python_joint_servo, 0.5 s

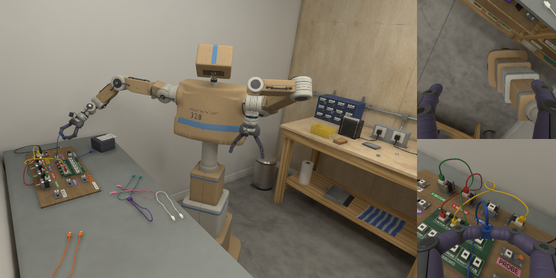R joints -13 102 -70 61 45 12 -151, 307 -803 174, 78 -23 -58, -16 -97 16, 10, tips 0 -13 130, 0 13 129. L joints 130 40 -104 124 -84 32 -99, 313 262 294, 0 0 -100, 0 -100 0, 126, tips 0 75 146, 0 -74 147. Torso joints 631. Base. Camera 1439 401 814, -89 -26 -38, -30 95 6
right.servo_j([-0.225, 1.781, -1.218, 1.073, 0.787, 0.215, -2.631])
right.gripper.move(0.010)
right.move_thumb(0.000, -0.013, 0.130)
right.move_index(0.000, 0.013, 0.129)
left.servo_j([2.271, 0.706, -1.819, 2.159, -1.460, 0.553, -1.722])
left.gripper.move(0.126)
left.move_thumb(0.000, 0.075, 0.146)
left.move_index(0.000, -0.074, 0.147)
torso.move(0.631)
base.move(0.000, 0.000, 0.000)

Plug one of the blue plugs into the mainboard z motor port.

right.servo_j([-0.086, 1.406, -1.001, 0.967, 0.571, -0.043, -2.707])
right.gripper.move(0.000)
right.move_thumb(0.000, 0.001, 0.120)
right.move_index(0.000, -0.010, 0.113)
left.servo_j([2.271, 0.705, -1.819, 2.158, -1.460, 0.554, -1.722])
